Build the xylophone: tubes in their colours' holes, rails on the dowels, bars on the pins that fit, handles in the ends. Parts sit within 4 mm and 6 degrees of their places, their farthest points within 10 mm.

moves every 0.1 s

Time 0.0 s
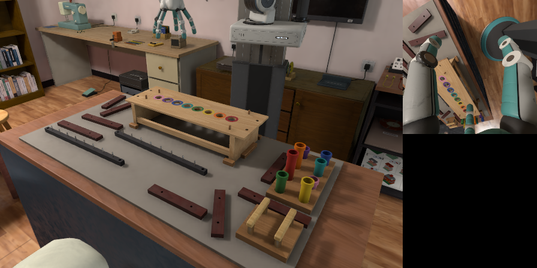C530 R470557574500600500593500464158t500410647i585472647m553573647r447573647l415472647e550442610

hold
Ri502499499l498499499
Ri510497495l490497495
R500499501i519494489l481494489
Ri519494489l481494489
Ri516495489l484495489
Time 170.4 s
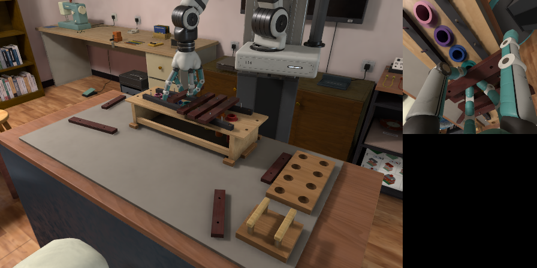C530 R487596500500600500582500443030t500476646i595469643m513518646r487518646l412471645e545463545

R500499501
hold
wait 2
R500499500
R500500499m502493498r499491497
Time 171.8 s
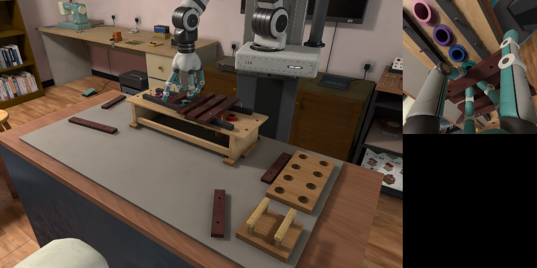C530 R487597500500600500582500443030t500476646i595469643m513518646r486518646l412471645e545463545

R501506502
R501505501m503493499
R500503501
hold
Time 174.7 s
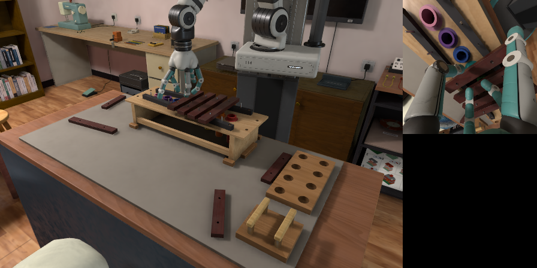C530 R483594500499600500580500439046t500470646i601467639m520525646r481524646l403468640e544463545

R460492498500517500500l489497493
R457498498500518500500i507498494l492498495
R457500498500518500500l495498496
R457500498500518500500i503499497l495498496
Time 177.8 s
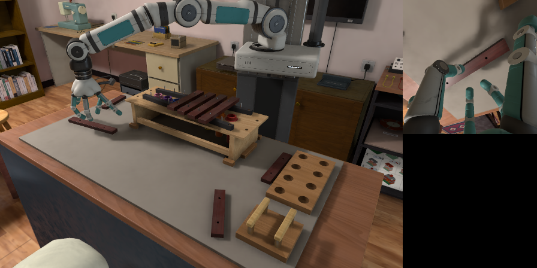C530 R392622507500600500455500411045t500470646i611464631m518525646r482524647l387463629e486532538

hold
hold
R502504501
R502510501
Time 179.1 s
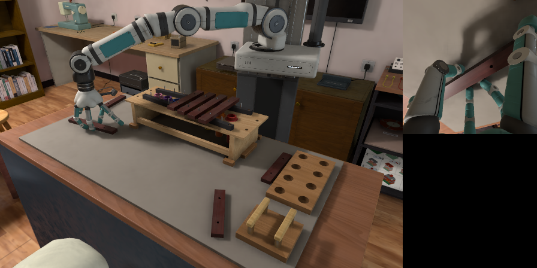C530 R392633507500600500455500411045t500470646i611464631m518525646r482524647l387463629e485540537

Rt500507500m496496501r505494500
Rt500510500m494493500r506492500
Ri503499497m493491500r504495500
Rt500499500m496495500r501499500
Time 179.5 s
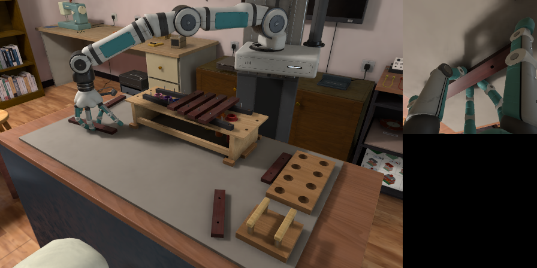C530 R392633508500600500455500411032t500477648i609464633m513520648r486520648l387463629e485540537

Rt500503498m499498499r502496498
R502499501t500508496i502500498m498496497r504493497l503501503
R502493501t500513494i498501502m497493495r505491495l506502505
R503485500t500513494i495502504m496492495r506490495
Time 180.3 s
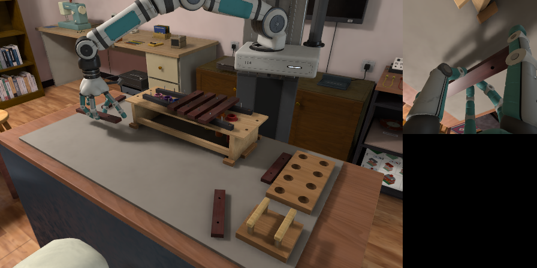C530 R403618504499600500443500418029t500477647i600467639m512519646r488519647l397467638e490518536

R545469485500517500500i494502504l506502504
R547471485500517499500i494502504r503490495l507502504
R547473485500517499500i494502503l507502504
R547474485500517499500i497501502m499491496r503489495l507502504
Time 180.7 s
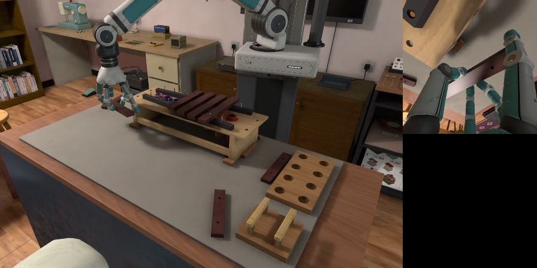C530 R423606497499600500424499435029t500477647i594469643m512519646r488519647l405469642e503496535

R548474485500518499500
R548475485500518499500i497501501m499491497r502489496l504502502
R549477485500518499500i499500500m499492497l503501501
R549480485500518499500
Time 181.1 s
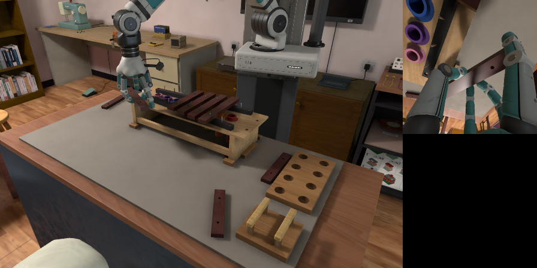C530 R444596490500600500409500459029t500477647i592470644m513519646r488518647l410471645e517481534

R550482485500519499500i498501501r501489495l502500501
R551484486500519499500
R551487486500519500500
R550491487500519500500
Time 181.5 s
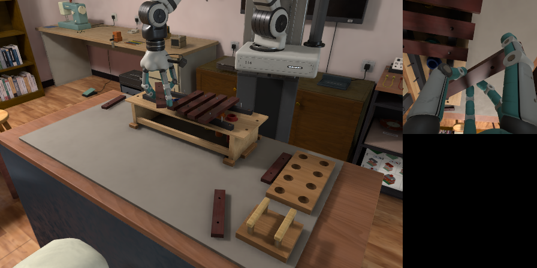C530 R467591484499600500401499487029t500477647i590471645m513519646r487518646l411471645e531471536

R550493488499519499500
R550494488499518499500
R551496489500518499500i499500500m500491497r501489496
R551497489500519499500
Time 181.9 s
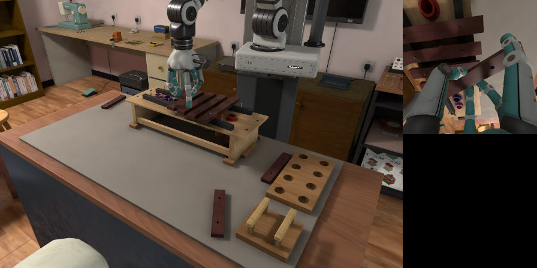C530 R489589479500600500401500515029t500477647i589471645m513518646r487518647l411471645e543465538

R551498488500519499500
R551498489500519499500
R550499489500519499500
R549502489499519499500
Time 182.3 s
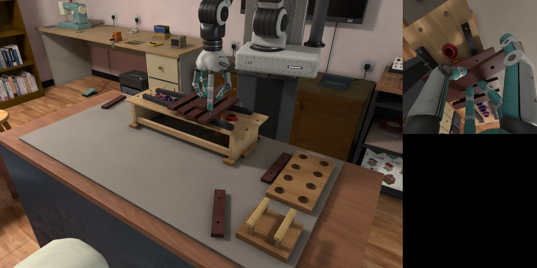C530 R511589473500600500409500542029t500477647i589471645m513518646r487518647l411471645e553462540

R543508491499517499500m501491498r500489496
R534514493500513499500
R520515496500507500500
R507513500500503500500
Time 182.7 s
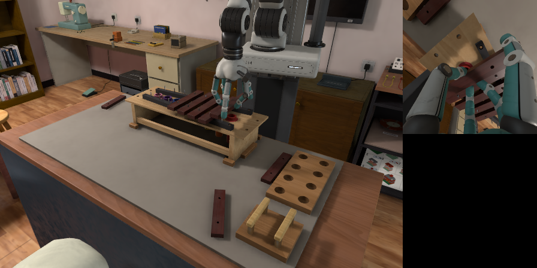C530 R524595470499600500417500556029t500477647i589471645m513518647r487518647l411471645e557462538

R500507501
R499501501499500499500
hold
Rm502491497r499489496
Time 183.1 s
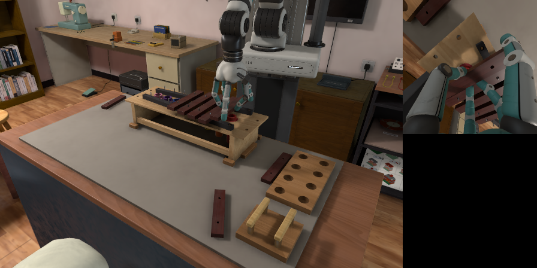C530 R524596470500600499418501557029t500477647i589471645m513518647r487518647l411471645e556463537

hold
hold
R499500502
R498500502
hold
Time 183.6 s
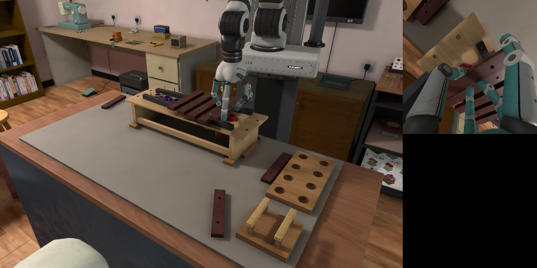C530 R523596471500600499418501557029t500477647i589471645m513518647r487518647l411471645e556463537

hold
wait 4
R499502502501500500500
R499504502502500499500t500514493m503491497r499489496
R499505501
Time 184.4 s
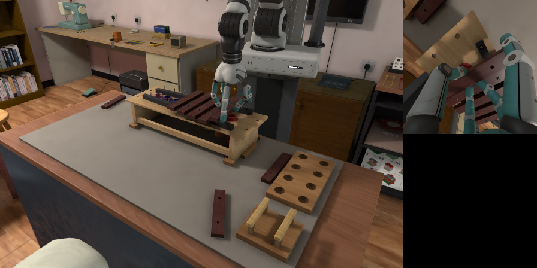C530 R523597471501600501418500557029t500477647i589471645m513518647r487518647l411471645e555463535

R500505501
hold
R500500502
hold
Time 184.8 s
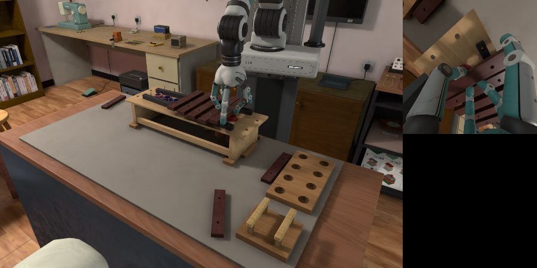C530 R523599471501600501418500557030t500477647i589471645m513518647r487518647l411471645e554464534

hold
hold
R500502501
R500505501
R500506501
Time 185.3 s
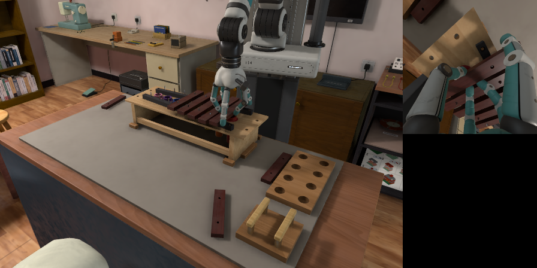C530 R523601471501600501418500557030t500477647i589471645m513518647r487518647l411471645e554464533

R500506501
hold
hold
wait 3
R500499501t500507497m501496499r500495499
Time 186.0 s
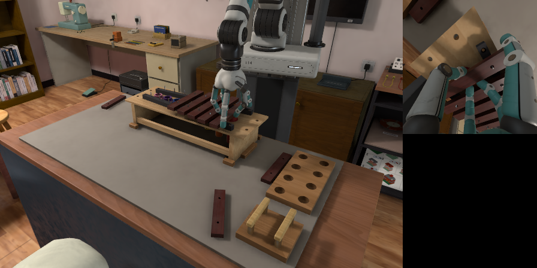C530 R523602471501600501418500557030t500476647i589471645m514518646r487518647l411471645e553465532

R501499500t500499500m500499500r500499500
Rm501500500r500501500
Rt500499500m501500500r499500500
Rt500499500m501501500r499500500
Rm502501500r498501500
Rt500495499i502500499m504504499r495504499l498500499
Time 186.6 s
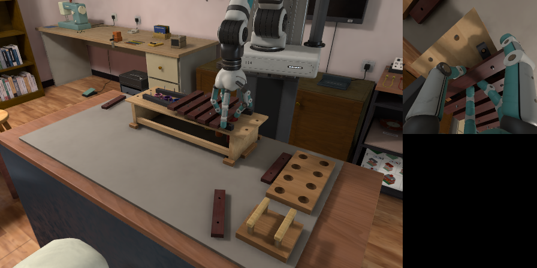C530 R524602470501600501418500557033t500474647i589471645m514520647r487520647l411471645e554465532

R500497501i512496494m506506499r494506499l487496493
R500493501i513496492m507507499r494507499l487496492
R501488500i513496492m505505500r496505500l487496492
R504482498i512496491m501501501r500501500l488496491
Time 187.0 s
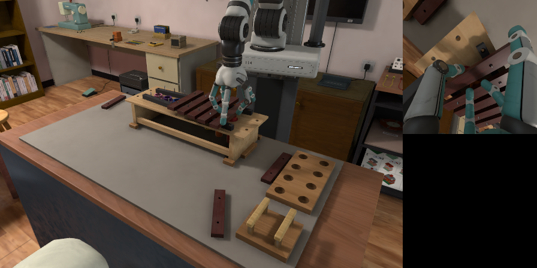C530 R524598470501600501418500557048t500470646i602467638m520526646r481526646l398467638e555464534

R511483492500500501500i512496491m498499501l489497492
R521491483502500503500l491497493
R530500475503500504500r501499500
R534507470504500506500l498499498
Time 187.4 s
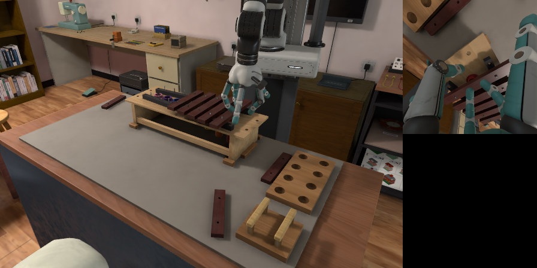C530 R534596461496600504418494557045t500470646i612464630m518525647r482525646l388464630e558464532

R535513469504501507500
R535518470504501507500i500500499
R533522471504500507500
R530526473504500506500
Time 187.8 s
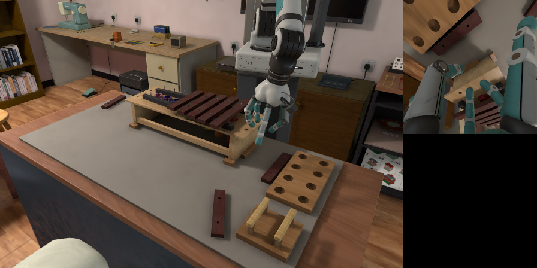C530 R549605448485598512420481556045t500470646i610464632m518525647r482525646l388463630e564471517

R526529476503501505500
R521530480501501504500i502499498
R516526485i502499498
R510518491500500500500
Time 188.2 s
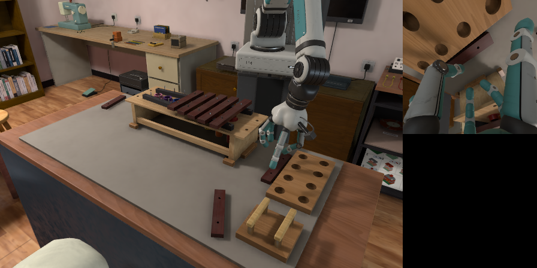C530 R558617439480597514422475557045t500470646i608465633m518525647r482525646l388463630e570482503

R505509496
Ri504499496
R500499501499500500500
Ri503499498
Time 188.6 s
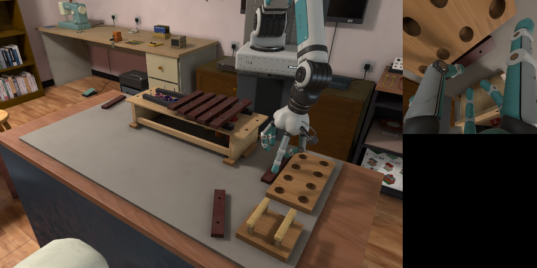C530 R559619439480597514422475557045t500470646i609465633m518525647r482525646l388463630e570484501

hold
Ri504499496
Ri503499497
hold
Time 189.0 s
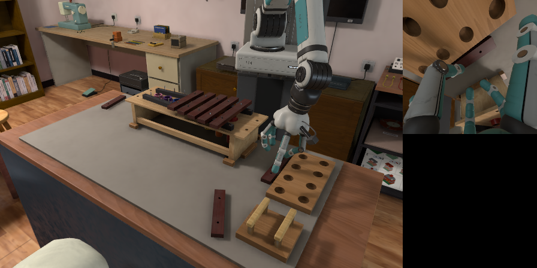C530 R559618439480597514422475557045t500470646i612464630m518525647r482525646l388463630e570484501

hold
R498504502
R497510503
R496518504
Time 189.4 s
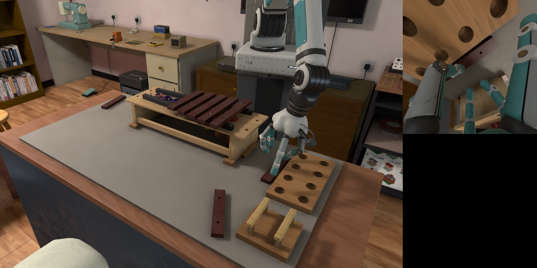C530 R558622439480597514422476557045t500470646i612463629m518525647r482525646l388463630e570485500

R495522505
R496519504
R497512503
R498504502
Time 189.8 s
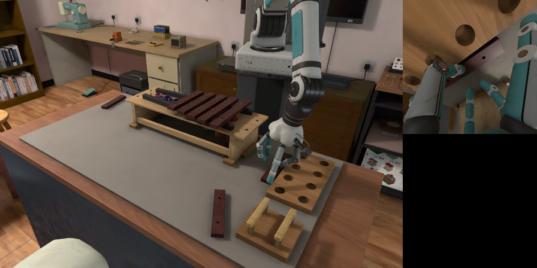C530 R557629440480597514422476557044t500471646i612463629m518525647r482525646l388463630e569489496

R498501503t500499501
R494501505
R490501508
R486501512t500498501
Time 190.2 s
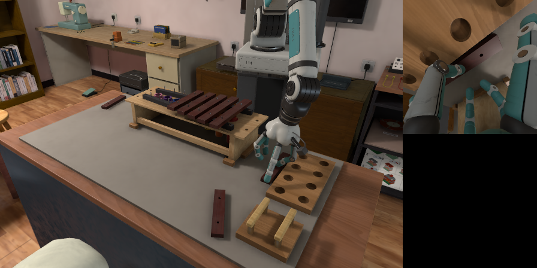C530 R554629442481597514421476557044t500471646i612463629m518525647r482525646l388463630e568488497

R484501514
R484501513t500498501
R487501511
R493497507t500499501
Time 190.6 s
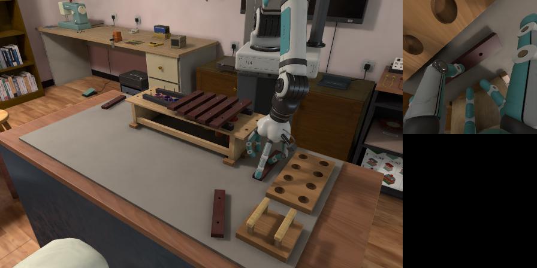C530 R549628446481597514421476557046t500469647i612463629m518525647r482525646l388463630e565487499

R499495504t500499501
R505496498499500499500
R509498494497500497500t500501499
R508498495495500493500t500501499
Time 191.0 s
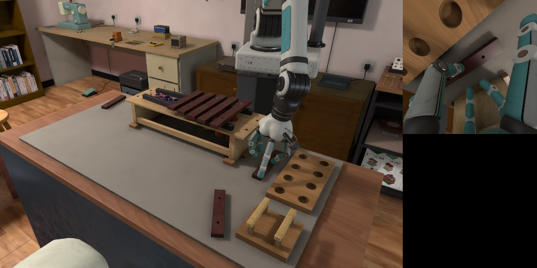C530 R551628444484598511421480558045t500469647i612463629m517524646r482525646l388463630e565486499

R504498498493500490500
R500498500492500489500
R500499501492500490500
R500499500495500493500
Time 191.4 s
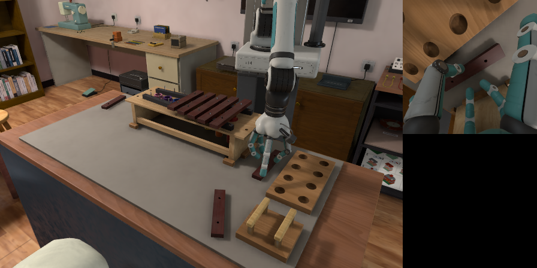C530 R553628443499600501419499559045t500469646i612463629m517524646r482525646l388463630e562483503

hold
hold
hold
hold
R500504500
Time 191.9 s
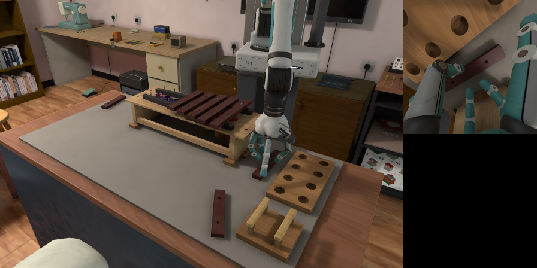C530 R553628443500600500419500559045t500469646i612463629m517524646r482525646l388463630e561483503

R502509499
R502512499
R500512501
R499508502
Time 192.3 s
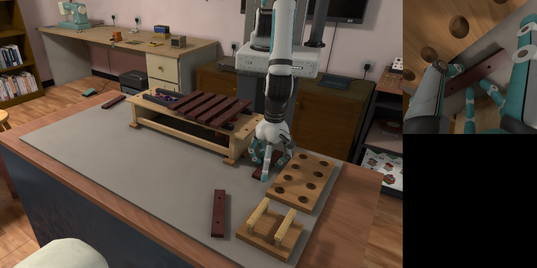C530 R553633442500600500419500559045t500469646i612463629m517524646r482525646l388463630e561486500

hold
hold
R500499501t500501500m499499500
R500500501t500505500m497496500r502497500
Rt500508500m495493500r504494500
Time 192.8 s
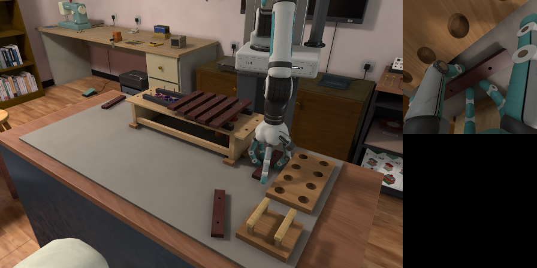C530 R553634442500600500419500559041t500472646i612463629m516523647r483524646l388463630e561486499

Rt500510500m494491500r506491500
Rt500505500m497496500r506491500
Rt500499500m500499499r501499500
R500499501t500505497i499500501m497496497r501498498
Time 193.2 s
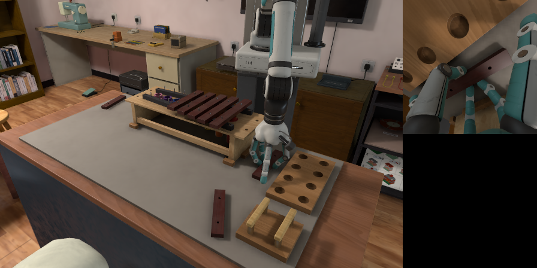C530 R553633442500600500419500559032t500475647i612463629m514520647r487519647l388463630e561486499

R500493501t500510495i494502505m496493496r502496496l503501502
R500485501499499500500t500513494m495491496r504493496l506502505
R503474499499494500500i494502505l508503507
R507466498500488500500i494502505m496491496r503493497l506502505
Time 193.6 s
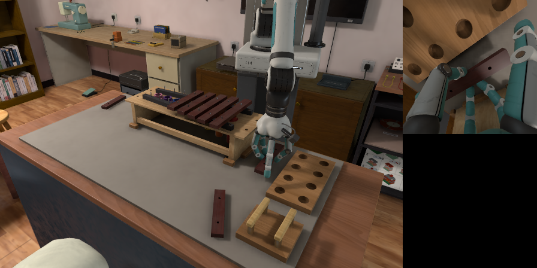C530 R554625442500600499415500553030t500477646i607465634m512519646r487519646l396466637e562483503

R509466497500484500500i494502505l503501503
R508471498500482500500i494502504l503501502
R506475499501481500500i494502504r502493497
R503477500500481500500i494502504m497491496l503501502
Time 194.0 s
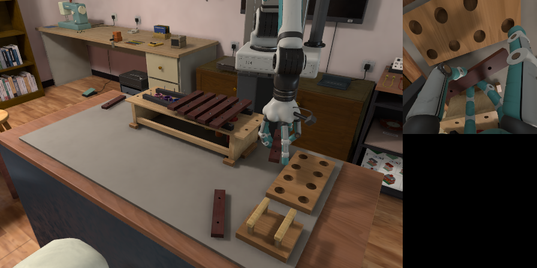C530 R558613441500600500404500528030t500477646i599468640m512519646r487519646l400467640e564476509

R500478502500481500500i493502504l503501502
R498480505500481500500i493502504l503501502
R495481507500482500500
R492482509500482500500i495502502l502501501
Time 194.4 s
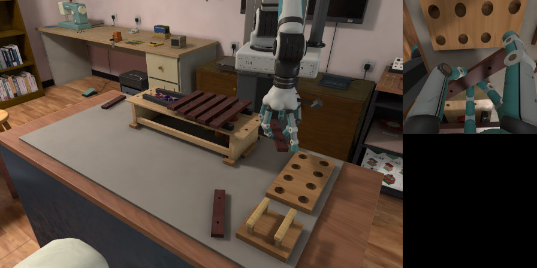C530 R557605443500600500400500500030t500477646i593470644m513519646r487519646l403468641e565472515

R489483511500481500500
R486484513500481500500
R484486515501481500500i499500501m498490496r501492497l502501501
R482487516501481500500
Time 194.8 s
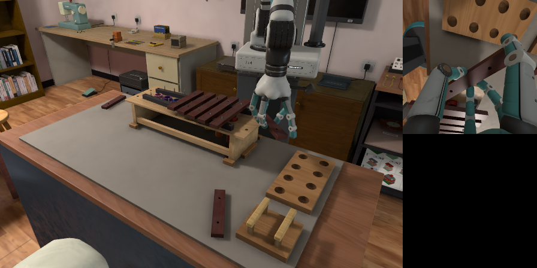C530 R550599448500600500404500471030t500477646i590471645m513519646r487519646l405469643e563468522

R480487517500481500500l503501501
R478487519500482500500
R477488520500482500500l503501501
R476490520500481500500l504501502
